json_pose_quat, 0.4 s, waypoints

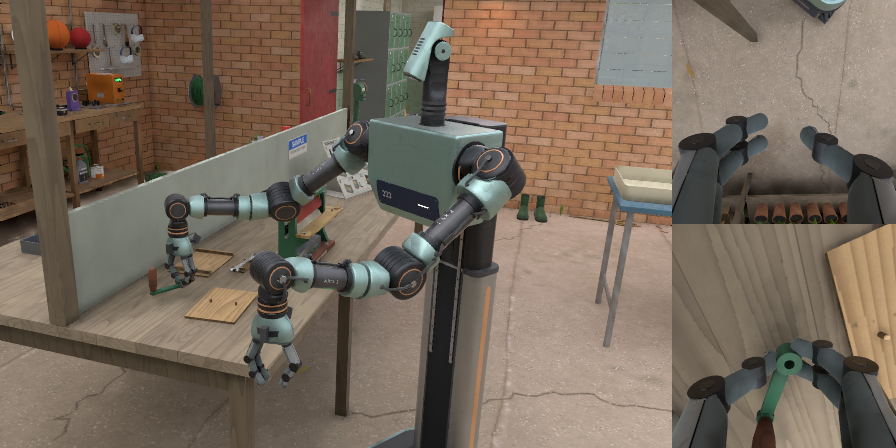R 522 -552 51, 0 0 -100, -37 93 0, 10, tips 0 -12 143, 12 14 146, -12 15 146. L 623 149 110, 0 0 -100, -51 86 1, 30, tips 0 24 145, 12 -23 147, -12 -23 146. Base. Camera 1199 1091 800, -58 -75 -31, -80 60 3
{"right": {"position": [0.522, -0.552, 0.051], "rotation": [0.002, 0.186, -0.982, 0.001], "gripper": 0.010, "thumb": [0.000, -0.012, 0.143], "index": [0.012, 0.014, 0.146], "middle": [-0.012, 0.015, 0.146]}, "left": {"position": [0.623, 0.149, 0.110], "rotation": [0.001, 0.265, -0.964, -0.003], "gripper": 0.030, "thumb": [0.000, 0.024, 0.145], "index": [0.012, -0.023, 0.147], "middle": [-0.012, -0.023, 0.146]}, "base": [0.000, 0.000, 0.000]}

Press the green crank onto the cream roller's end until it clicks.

{"right": {"position": [0.468, -0.662, 0.151], "rotation": [0.001, 0.186, -0.983, 0.001], "gripper": 0.000, "thumb": [0.000, 0.023, 0.120], "index": [0.012, -0.018, 0.128], "middle": [-0.012, -0.019, 0.127]}, "left": {"rotation": [0.000, 0.265, -0.964, -0.003]}}
